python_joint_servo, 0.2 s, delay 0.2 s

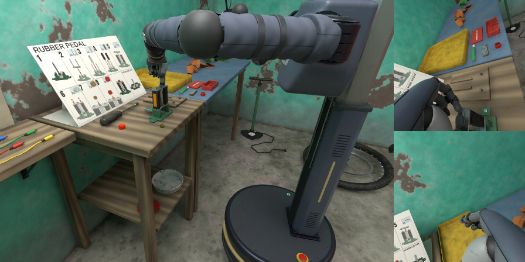R joints 27 53 0 139 35 -90 103, 511 -286 1089, 65 50 -57, 64 -76 7, 96, tips 15 -12 123, 21 106 124, 4 106 125, -13 107 122, -28 104 102. L joints 93 33 -97 88 106 -50 -22, 568 42 920, -1 -1 -100, -32 95 0, 1, tips 17 -35 106, 19 -55 107, 6 -45 63, -10 -42 56, -22 -42 51. Torso joints 631. Base. Camera 271 870 1190, 16 -86 -48, -98 -20 3
right.servo_j([0.477, 0.918, -0.008, 2.434, 0.618, -1.566, 1.799])
right.gripper.move(0.096)
right.move_thumb(0.015, -0.012, 0.123)
right.move_index(0.021, 0.106, 0.124)
right.move_middle(0.004, 0.106, 0.125)
right.move_ring(-0.013, 0.107, 0.122)
right.move_little(-0.028, 0.104, 0.102)
left.servo_j([1.616, 0.577, -1.687, 1.544, 1.845, -0.866, -0.377])
left.gripper.move(0.001)
left.move_thumb(0.017, -0.035, 0.106)
left.move_index(0.019, -0.055, 0.107)
left.move_middle(0.006, -0.045, 0.063)
left.move_ring(-0.010, -0.042, 0.056)
left.move_little(-0.022, -0.042, 0.051)
torso.move(0.631)
base.move(0.000, 0.000, 0.000)

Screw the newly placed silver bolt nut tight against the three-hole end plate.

left.servo_j([1.701, 0.596, -1.799, 1.692, 1.513, -0.777, 0.256])
left.gripper.move(0.007)
left.move_thumb(0.017, -0.031, 0.107)
left.move_index(0.019, -0.059, 0.108)
left.move_ring(-0.011, -0.042, 0.057)
